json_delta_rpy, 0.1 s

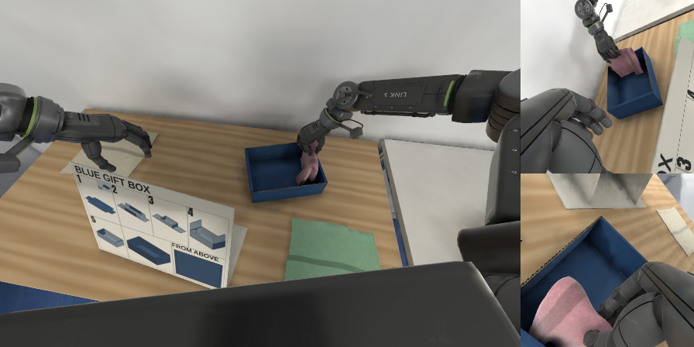R 509 -211 143, 1 -16 -99, -5 99 -16, 7, tips 16 22 105, 17 42 105, 3 42 106, -11 38 103, -23 70 92. L 381 228 332, 0 0 -100, -47 88 0, 55, tips 13 -5 104, 18 -73 105, 3 -73 105, -11 -74 102, -23 -74 92. Base. Head -6 57. Camera 123 -7 647, 54 -5 -84, -10 -99 0

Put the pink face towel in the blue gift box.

{"right": {"position": {"x": -0.2, "y": 7.6, "z": -2.1}, "rotation": {"roll": -0.7, "pitch": -0.1, "yaw": 0.0}, "grip": 0.00}, "left": {"grip": 0.69}}
